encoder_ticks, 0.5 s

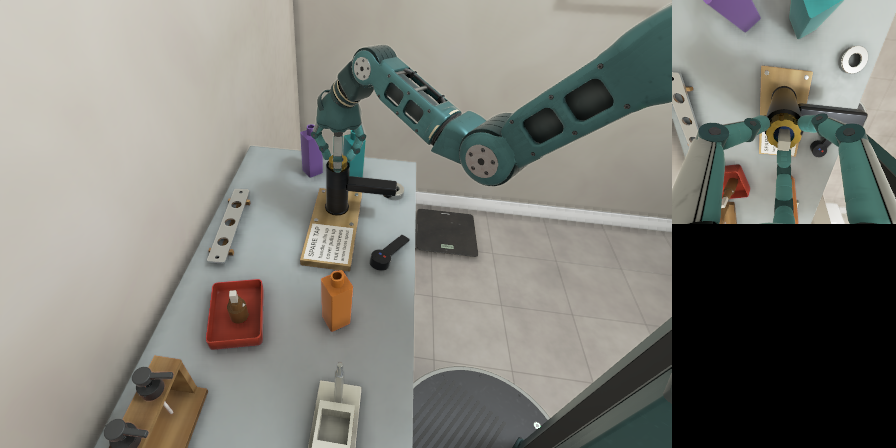R joints 3 26 80 10 -67 164, 592 -4 173, 0 0 -100, -98 -22 0, 39, tips 0 -28 152, 24 14 152, -24 14 152. Torso joints 820. Base. Camera 90 520 713, 48 -50 -72, -71 -70 1
2077,2346,2959,2167,1280,3917,39,0,-28,152,24,14,152,-24,14,152,820,0,0,2048

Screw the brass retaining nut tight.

2138,2454,2769,2485,1037,3247,51,0,-33,152,29,17,152,-29,17,152,820,0,0,2048
